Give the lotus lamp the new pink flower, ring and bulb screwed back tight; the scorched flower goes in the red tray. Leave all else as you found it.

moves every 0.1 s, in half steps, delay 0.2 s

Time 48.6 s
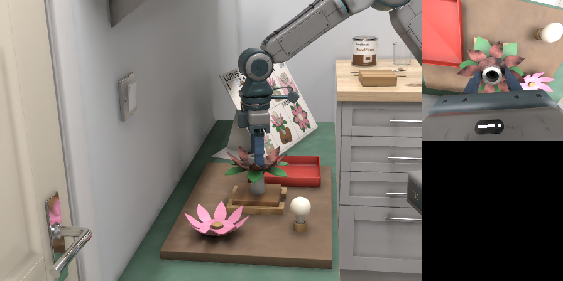C518 R522619588500600499487499401054e600522600

R500498500500612500500
R500500500500612500500
R501500498502612501500
R500500500502614499500
R500500500500614500500
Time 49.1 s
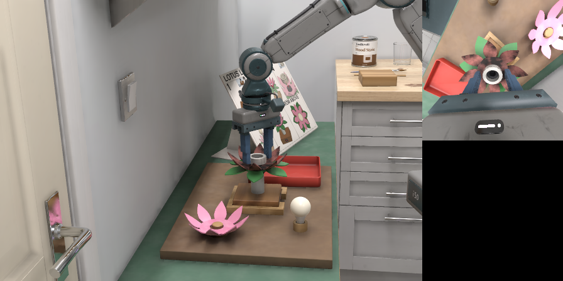C518 R522619588499600499413499451054e601521595

R500500500500612500500e501500482
R500500500500612500500
R499500502500614500500
R500500500500612500500
R500500500502606501500
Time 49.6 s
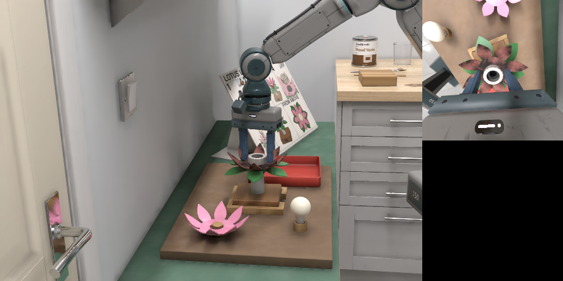C518 R522620588500600499420500559054e600521587

R500500500502592501500
R500500500500556500500
R500500500500522500500
hold
R501500498500500500493
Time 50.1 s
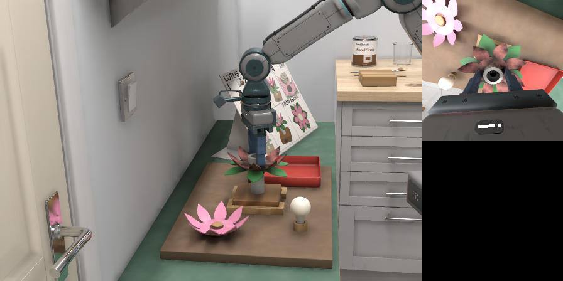C518 R522620588500600500482500598054e600521582

hold
R500500500500498500493
R500500500500498500493
hold
R501500498500500500493
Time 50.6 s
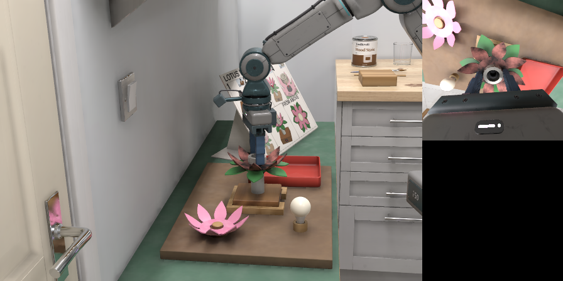C518 R522620588499600500482500598042e600521582

hold
R501500498500500500493
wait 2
R500500500500468500500
R500500500500434500500
R500500500498408499500
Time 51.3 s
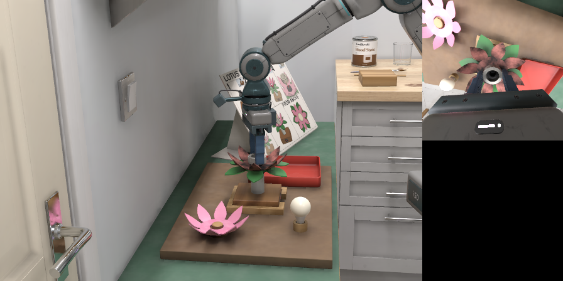C518 R522620588499600500480500598042e600521583

R500500500498396499500e500498531
R501500498500390500500
R501500498500388500500
R501500498500388500500
R500500500498388499500
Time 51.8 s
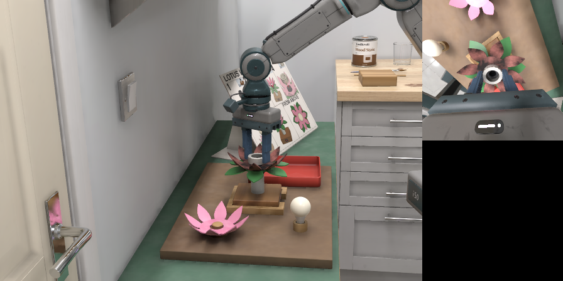C518 R522619588500600500411500546042e600520589

R500500500498388499500
R501500498498388499500
R501500498500388500500e500502531
R501500498500388500500
R500500500498390499500
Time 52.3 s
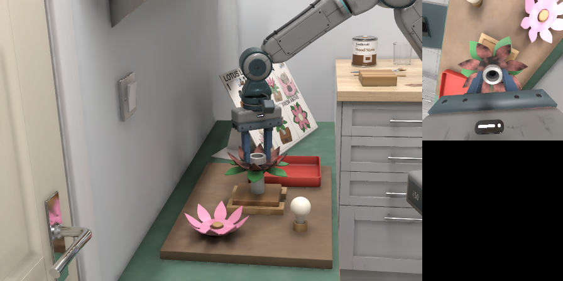C518 R522619589500600500410500456042e600521594

R501500498498388499500
R501500498500388500500
R501500498500388500500
R500500500498388499500
R500500500498388499500e496510536
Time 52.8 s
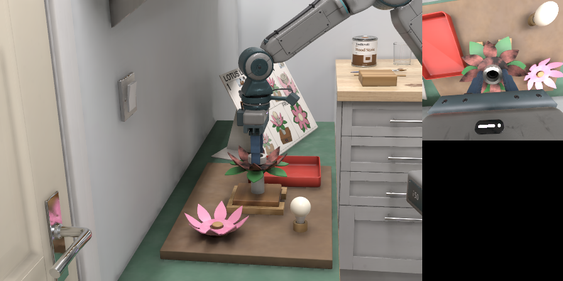C518 R522619589499600500501500400042e600522603

R501500498500388500500
R501500498500388500500
R501500498498388499500
R500500500498388499500
R500500500500390500500e495518540
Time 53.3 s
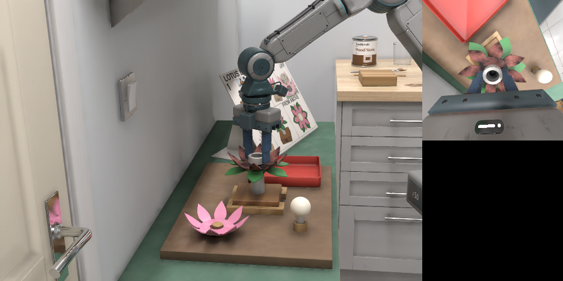C518 R522619589499600500586501450042e600524611

R500500500500390500500
R500500500498388499500
R500500500498388499500
R501500498500388500500
R501500498500388500500
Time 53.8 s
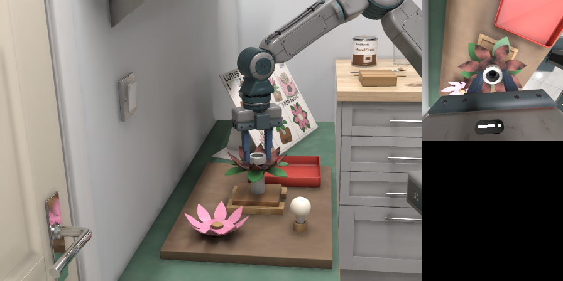C518 R522619589499600500588501548042e599529621

R500500500500388500500
R500500500500390500500e489532541
R500500500500400500500
R500500500500414500500
R500500500500438500500
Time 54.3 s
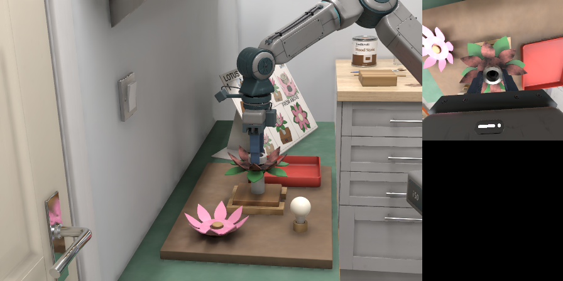C518 R522619589499600500515500599042e597534629

R500500500500462500500
R500496500500482500500
R500492500
R500488500
R500490500
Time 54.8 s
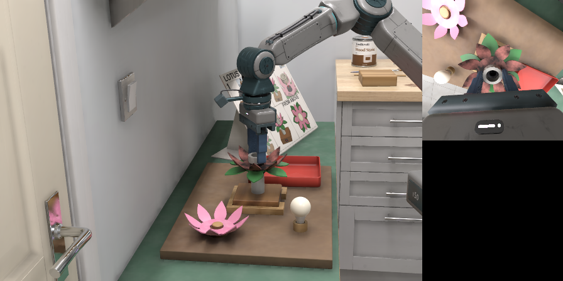C518 R522618589499600500465500594042e596538633

R500494500
hold
hold
hold
hold
R502486499498502499500
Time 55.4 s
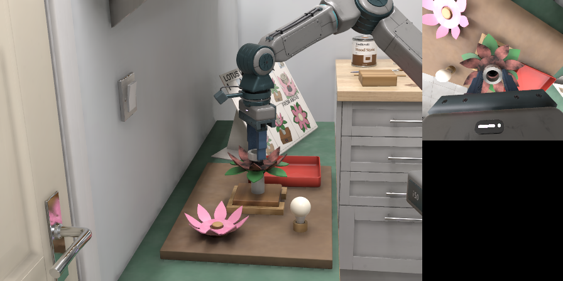C518 R522617589499600500465500594042e596538633

R507470498498508499500
R516460494500528500500
R525460490500550500500
R535470485501576498500
R544480481501596498500
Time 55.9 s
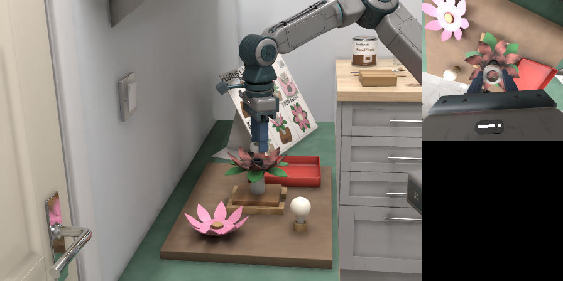C518 R525610587499600499484501599042e601532630

R549490478500606500500e547448455
R551496481500610500500e548450453
R551498481501612498500e548452447
R549498478501612498500e549456441
R551500479500610500500e550460439
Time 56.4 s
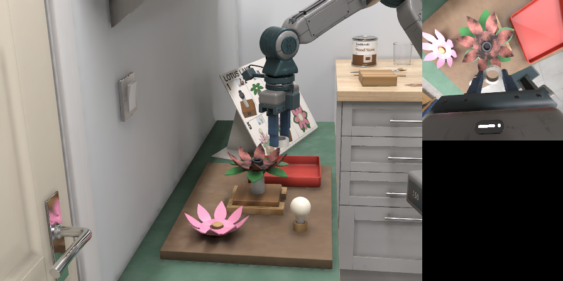C518 R538607582499600499572501570042e613518618

R551500481500610500500e549466441
R551504481501610498500e546472444
R547510480501612498500e541478449
R542522482500612500500e527484460
R535534487500610500500
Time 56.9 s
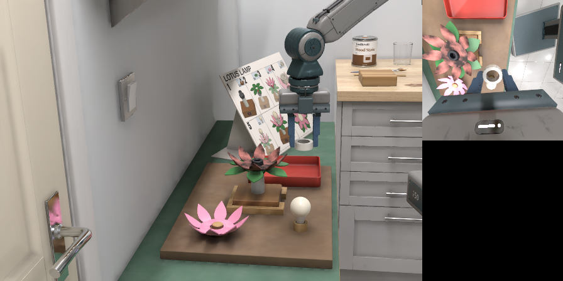C518 R551608576499600500597500475042e626510602

R523544492500610500500
R514550493500610500500
R507552498500608500500
R502554501500600500500
R500554500500580500500
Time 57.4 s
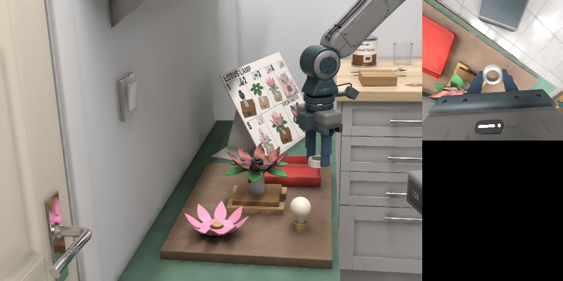C518 R557620574499600500530500405042e625509597

R500554500500556500500
R500554500500532500500
R500554500
R500552500
R502552501
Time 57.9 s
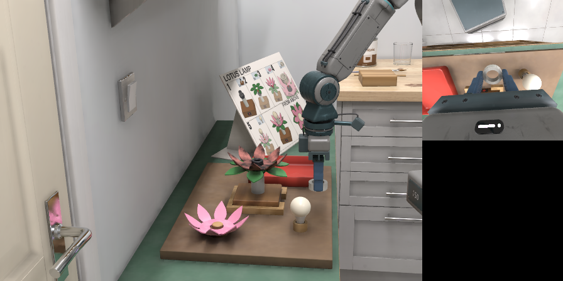C518 R557634574500600500485500401042e614513597

R502546501e466520510
R500536500e473516509
R500524500
R500516500500500500518
R500508500
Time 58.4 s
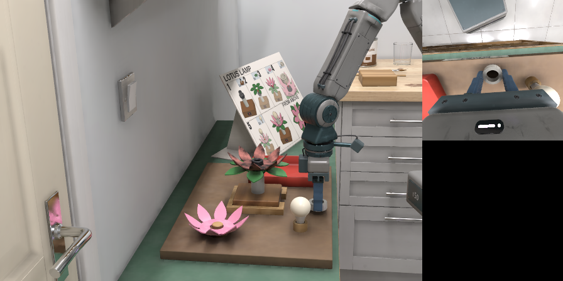C518 R557645574500600500486500401042e606518599

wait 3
R500500500
hold
hold
R500486500
R500466500
R500438500
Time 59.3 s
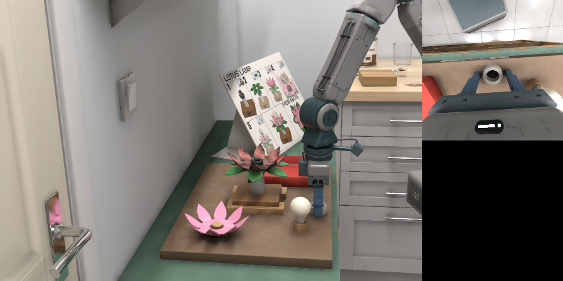C518 R557646574500600500486500401060e606518599

R500414500500500500540
R500396500500500500540
R498392501498500499536
R482396505
R463406513500502500500
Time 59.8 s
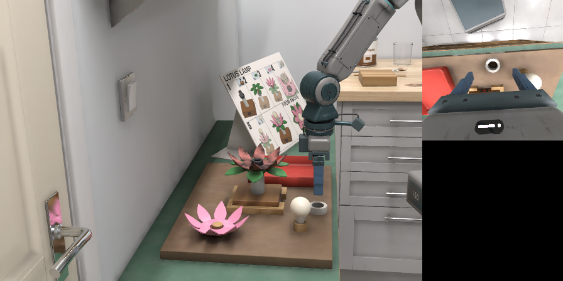C518 R557626574499600500486500401110e623510596

R434438524
R411470532
R395494538
R393500537500502500500e412544541
R397502536
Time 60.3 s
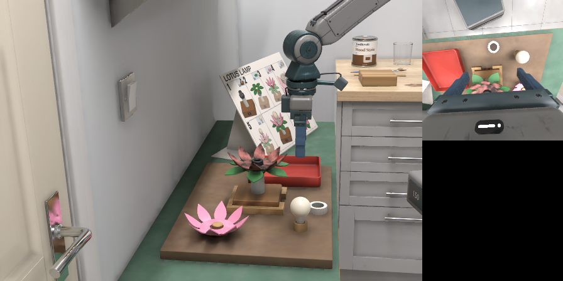C518 R541608579499600499485499401110e617513600

R401502537500502500500
R415502531
R432500523
R454500517
R473500509
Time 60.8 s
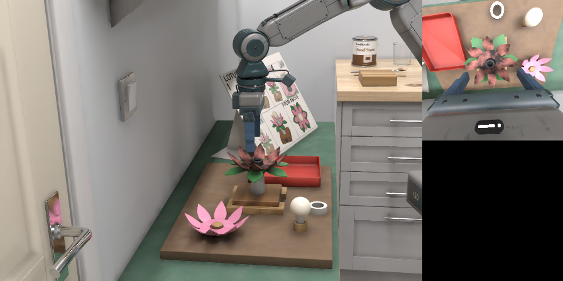C518 R516608588500600499483499401110e598525606

R489500503
hold
hold
hold
hold
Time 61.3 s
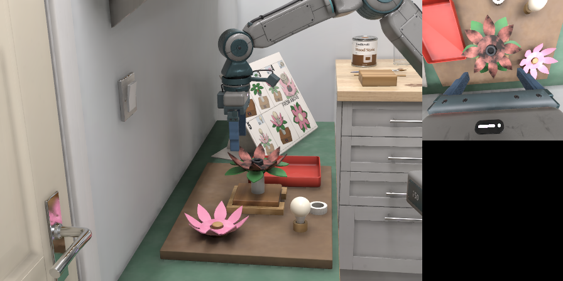C518 R511608590500600499483499401110e595527607

R500508500
R498518499
R498530499
R500534500
R502532499
R501526498
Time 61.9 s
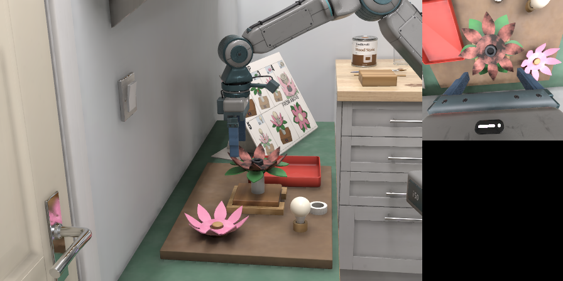C518 R511613590500600499483499401110e594528607

R500520500
R500514500
R500508500
hold
hold
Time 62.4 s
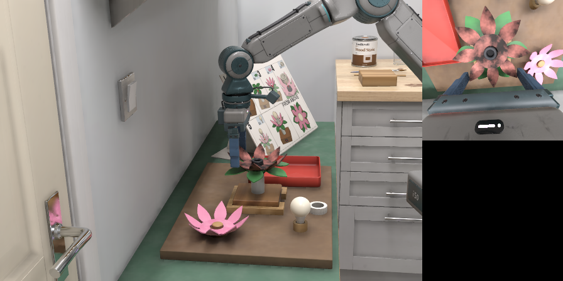C518 R511619590500600499483499401110e592529607

R500498500500500500496
hold
R500500500500500500496
hold
R500500500500500500496
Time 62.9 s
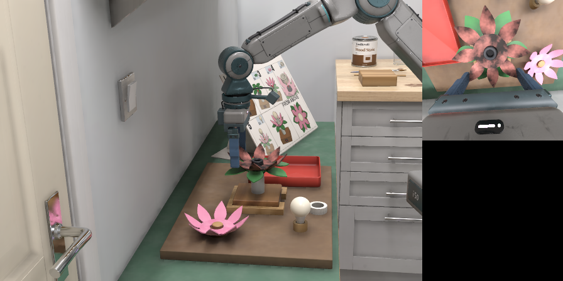C518 R511619590500600499483499401102e592529607

hold
hold
hold
R501490498500500500496
R502480501
R503470503
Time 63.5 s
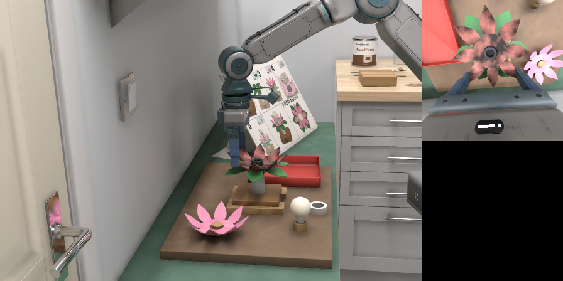C518 R511619590500600499483499401100e592529607

R507464514
R518468540
R533476569
R543488586e544478537
R546494591
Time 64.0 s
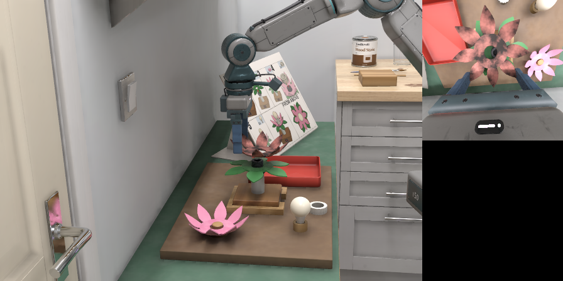C518 R515611598499600500484499401100e598525609

R545498595
R545500593
R545504593
R543512588
R535536571
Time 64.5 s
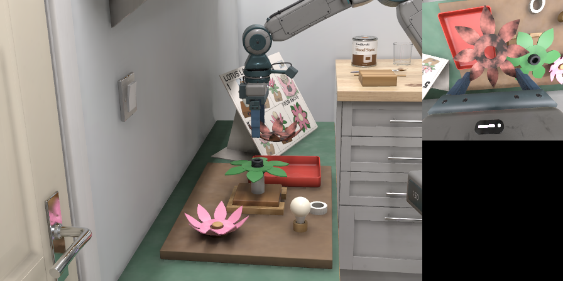C518 R527610623499600500484499401100e609520617

R524562548
R510570523
R504558507
R502540499
R501524498
